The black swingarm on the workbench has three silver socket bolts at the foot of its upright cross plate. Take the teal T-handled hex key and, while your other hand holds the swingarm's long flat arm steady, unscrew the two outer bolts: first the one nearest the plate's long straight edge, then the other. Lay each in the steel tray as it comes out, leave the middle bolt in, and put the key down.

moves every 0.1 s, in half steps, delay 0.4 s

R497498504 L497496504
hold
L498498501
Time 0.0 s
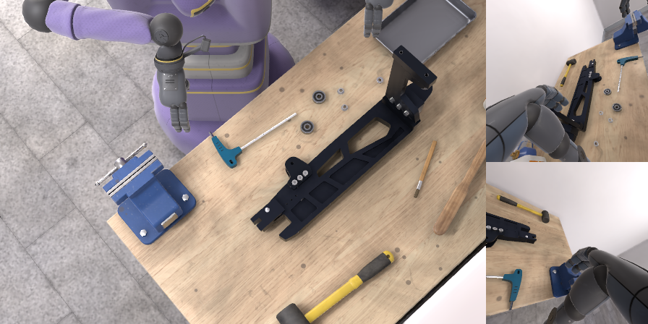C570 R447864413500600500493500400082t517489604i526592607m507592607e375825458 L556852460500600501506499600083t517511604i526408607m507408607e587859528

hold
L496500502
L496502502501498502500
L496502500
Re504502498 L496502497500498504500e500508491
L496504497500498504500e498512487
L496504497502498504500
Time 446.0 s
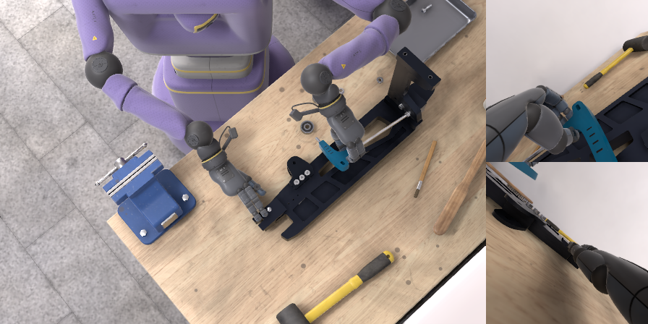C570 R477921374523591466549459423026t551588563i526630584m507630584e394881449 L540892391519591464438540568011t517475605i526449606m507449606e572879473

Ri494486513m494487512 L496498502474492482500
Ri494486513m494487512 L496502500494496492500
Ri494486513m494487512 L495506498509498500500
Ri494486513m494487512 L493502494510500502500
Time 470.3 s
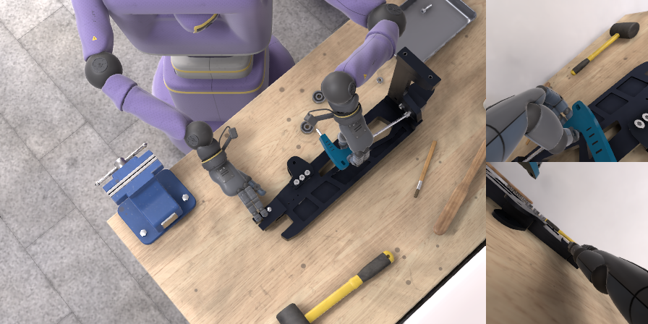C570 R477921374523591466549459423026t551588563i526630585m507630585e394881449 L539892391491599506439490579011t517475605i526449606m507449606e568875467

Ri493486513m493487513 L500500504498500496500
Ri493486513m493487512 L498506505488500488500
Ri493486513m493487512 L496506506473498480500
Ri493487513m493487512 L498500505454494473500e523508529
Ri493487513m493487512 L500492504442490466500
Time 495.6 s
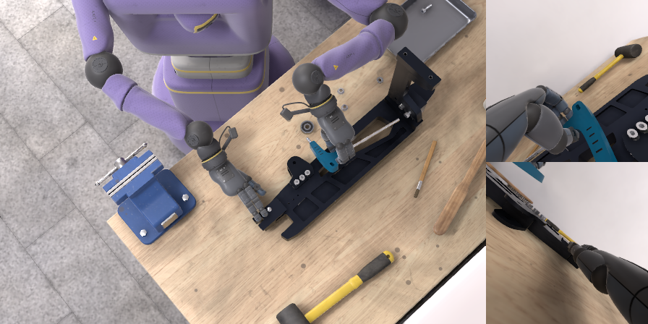C570 R477921374523591466549459423026t551588563i526630584m507630584e394881449 L533892391502599485443514581011t517475605i526449606m507449606e569876468

Ri493486513m493487513
Ri493486513m493487513
Ri493486513m493487513 L503494501497498504500
Ri493486513m493487513 L519478502493494512500
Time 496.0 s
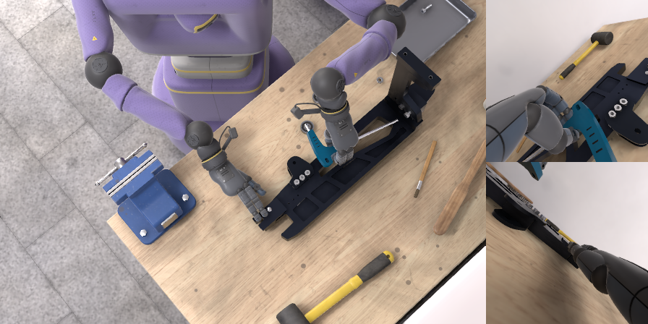C570 R477921374523591466549459423026t551588563i526630584m507630584e394881449 L532891393488599506450489586011t517475605i526449606m507449606e568875467

Ri493486513m493487513 L535464503489492519500
Ri493486513m493487513 L539460503487490519500
Ri493486513m493487513 L531468501488492517500
Ri493486513m493487513 L518480500494496510500
Ri493486513m493487513 L508492503
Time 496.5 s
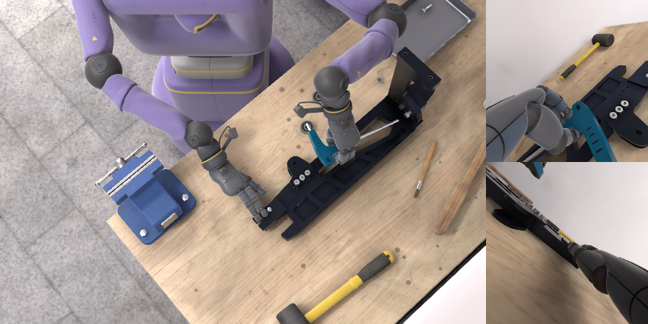C570 R477921374523591466549459423026t551588563i526630584m507630584e394881449 L535887393481598501448489585011t517475605i526449606m507449606e570875470

Ri493486513m493487513 L500496504
Ri493486513m493487513 L500496504
Ri493486513m493487513 L501492506
Ri493486513m493486513 L501488506
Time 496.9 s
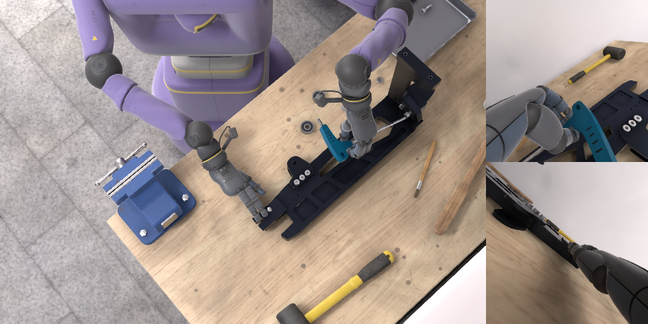C570 R477921374523591466549459423026t551588563i526630584m507630584e394881449 L540883393473596495446489583011t517475605i526449606m507449606e573874473

Ri493486513m493486513 L501488506
Ri493486513m493487513 L500490504
Ri493486513m493487513 L498498501503498496500
Ri493486513m493487512 L497506495506496493500
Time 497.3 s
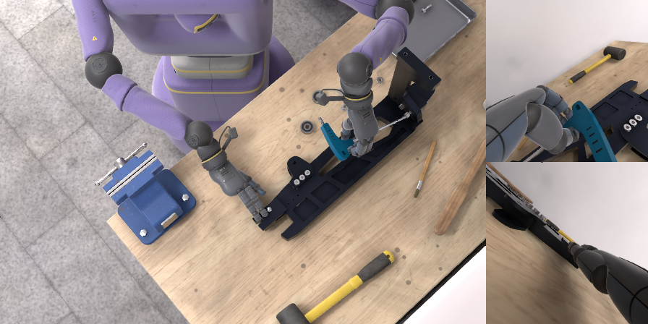C570 R477921374523591466549459423026t551588563i526630585m507630585e394881449 L540882394473596495446489583011t517475605i526449606m507449606e573874474

Ri493486513m493487513 L497518488510494489500
Ri493486513m493487513 L498528486513492485500
Ri493486513m493487512 L499532485513492485500
Ri493486513m493487513 L499532489512492483500
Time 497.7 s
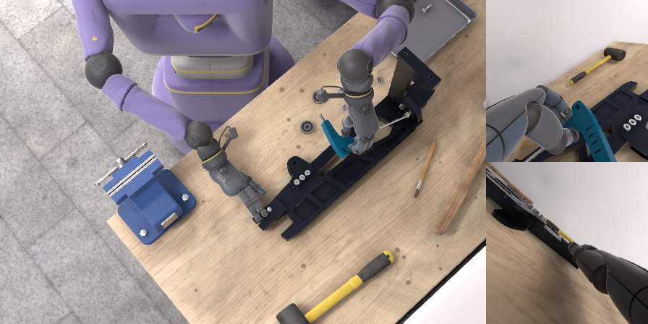C570 R477921374523591466549459423026t551588563i526630585m507630585e394881449 L540881394474597495445489583011t517475605i526449606m507449606e573873473

Ri493486513m493487513 L496530497509498482500
Ri493486513m493487513 L493524503507502486500
Ri493486513m493487513 L494514505503502492500
Ri493486513m493487513
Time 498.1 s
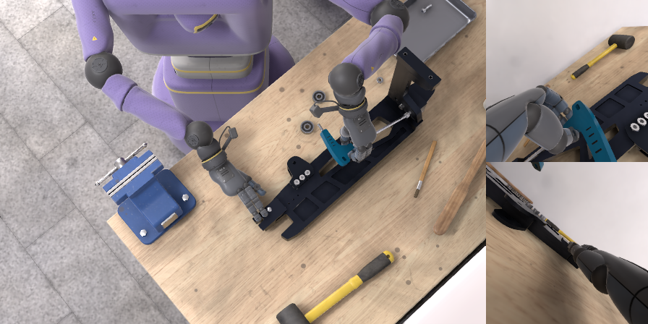C570 R477921374523591466549459423026t551588563i526630585m507630585e394881449 L540887390484599502440488579011t517475605i526449606m507449606e568874467

Ri493486513m493487513
Ri493486513m493487513
Ri493486513m493487513 L500500504496500497500
Ri493486513m493487513 L496506506488500488500
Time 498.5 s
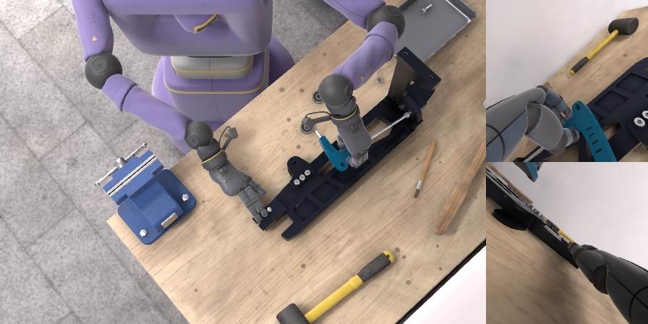C570 R477921374523591466549459423026t551588563i526630585m507630585e394881449 L539892391492600506439490579011t517475605i526449606m507449606e567875466

Ri493486513m493487513 L494508507473500480500
Ri493486513m493487513 L496502506456494472500
Ri493486513m493487513 L498492505442488466500e520512528
Ri493486513m493487513 L501490502433486461500e512514521
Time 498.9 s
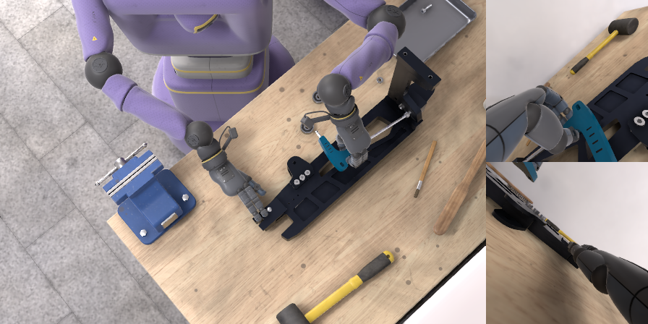C570 R477921374523591466549459423026t551588563i526630584m507630584e394881449 L539893391496600502439496579011t517475605i526449606m507449606e568876467

Ri493486513m493487513 L500490500433486461500
Ri493486513m493487513 L500494500438486463500
Ri493486513m493487513 L498494501444486467500
Ri493486513m493487513 L496494502457488474500
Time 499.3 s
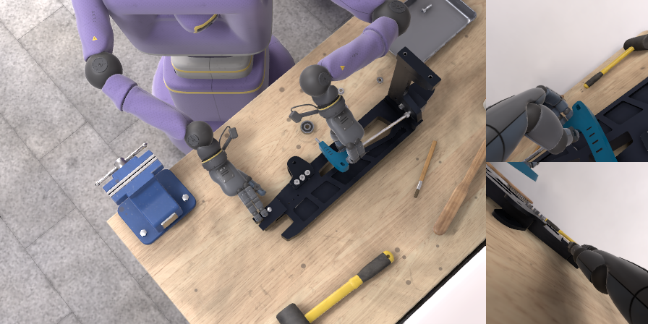C570 R477921374523591466549459423026t551588563i526630585m507630585e394881449 L540892390524588459439547564011t517475605i526449606m507449606e572879473

Ri493486513m493487513 L496496502474492482500
Ri493486513m493487513 L495502498494496492500
Ri493486513m493487513 L496506495508498498500
Ri493486513m493487513 L493504494510500502500
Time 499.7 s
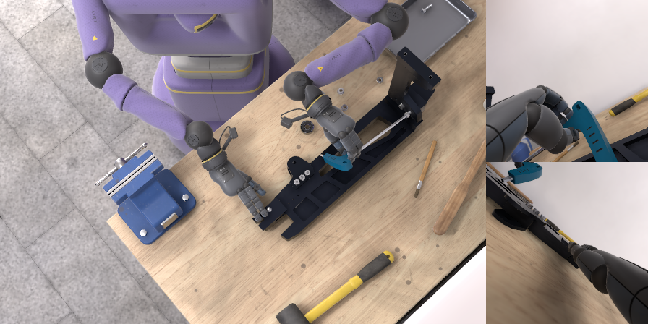C570 R477921374523591466549459423026t551588563i526630585m507630585e394881449 L540891390543563436446575538011t517475605i526449606m507449606e571885472

Ri493486513m493487513 L491500495
Ri493486513m493487513 L491494495501502502500
Ri493486513m493487513 L492492497503502505500
Ri493486513m493487513 L489494501520508515500
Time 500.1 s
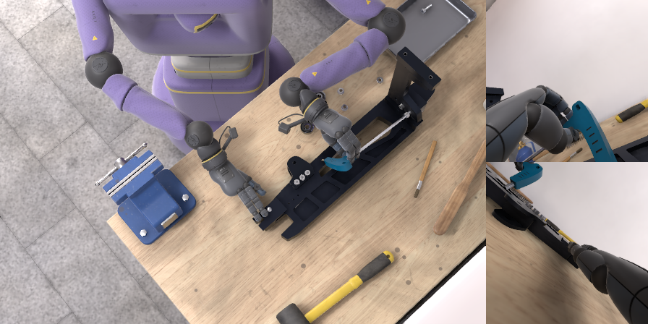C570 R477921374523591466549459423026t551588563i526630585m507630585e394881449 L540892389547562437448577537011t517475605i526449606m507449606e569886471

Ri493486513m493487513 L486496502539514526500e507474501
Ri493486514m493487513 L485496505554520534500e510466502
Ri493486514m493487513 L484496508561524540500e507468501
Ri493486514m493486513 L487494510566526542500
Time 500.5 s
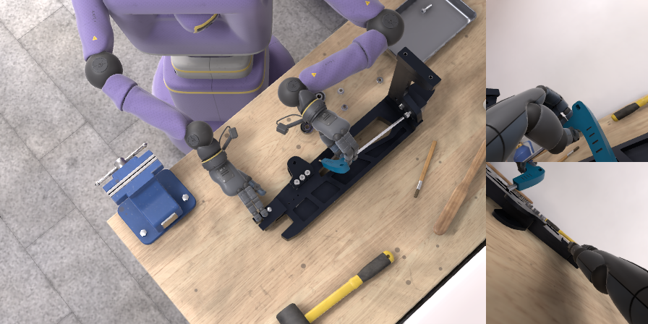C570 R477921374523591466549459423026t551588563i526630584m507630584e394881449 L538892388541568440445572544011t517475605i526449606m507449606e569885470

Ri493486513m493487513 L491492513570526544500
Ri493487512m493488512 L493490512559522541500
Ri493487512m493488512 L498488510540516532500
Ri493487512m493487512 L510480506518508525500
